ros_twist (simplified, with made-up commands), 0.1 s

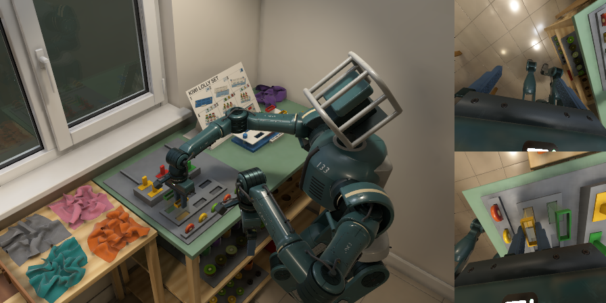R 573 -111 87, 0 1 -100, 70 -71 -1, 21. L 362 206 249, 0 0 -100, 0 -100 0, 110. Base. Camera 485 976 1136, -6 -80 -60, -100 7 0

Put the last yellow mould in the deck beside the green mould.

right_twist: {linear: {x: 0.001, y: 0.001, z: 0.062}, angular: {x: 0.00, y: 0.00, z: 0.00}}
right_gripper: {position: 0.000}
left_twist: {linear: {x: 0.000, y: 0.000, z: 0.000}, angular: {x: 0.00, y: 0.00, z: 0.00}}
left_gripper: {position: 0.110}
cmd_vel: {linear: {x: 0.000, y: 0.000}, angular: {z: 0.00}}
